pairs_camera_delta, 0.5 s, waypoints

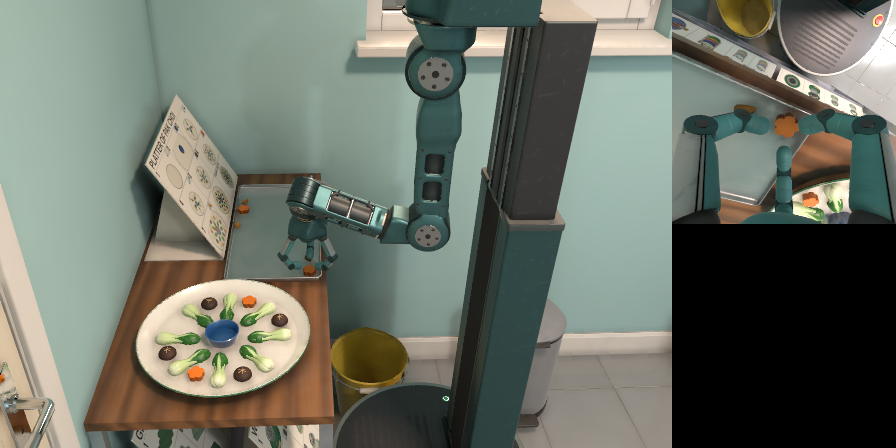R -64 98 1547, 0 84 54, -4 54 -84, 36, tips 0 -26 137, 23 13 136, -23 13 136. Base. Camera 935, 1 -84 -54

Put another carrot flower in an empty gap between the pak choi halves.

position x=-9 y=+11 z=+10 rotation rx=+0.1 ry=-0.1 rz=+0.1 grip=+1 thumb thumb_x=+0 thumb_y=+0 thumb_z=+0 index index_x=+0 index_y=+0 index_z=+0 middle middle_x=+0 middle_y=+0 middle_z=+0 | base forward=+0 left=+0 turn_left=+0.0
